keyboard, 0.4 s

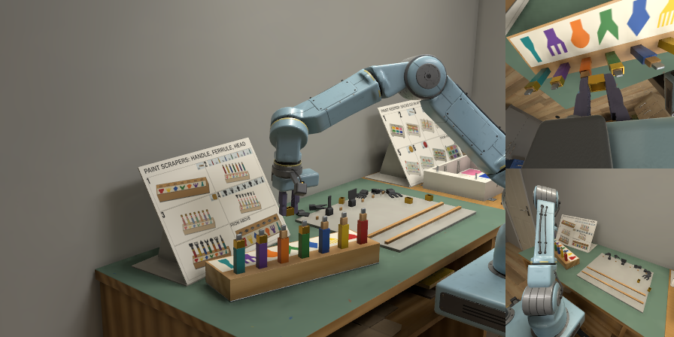R 74 498 1505, -3 100 7, 88 -1 48, 20. Base. Camera 1526, 0 26 97, 100 0 0

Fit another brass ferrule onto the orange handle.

> a10 f6 s21 q1 x20
